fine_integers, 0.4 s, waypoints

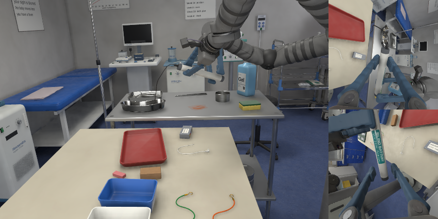R 497 99 279, -39 65 -65, 68 -27 -68, 49. L 569 196 321, 74 -37 -56, 27 -60 75, 24. Camera 76 1056 492, 55 -77 -32, -82 -57 -5
49723,9875,27887,-19977,-10926,412,4944,56894,19559,32118,21752,7614,8474,2367

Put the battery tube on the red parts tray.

50620,8427,29385,-19973,-10924,414,4975,56795,19726,32231,21728,7630,8455,82
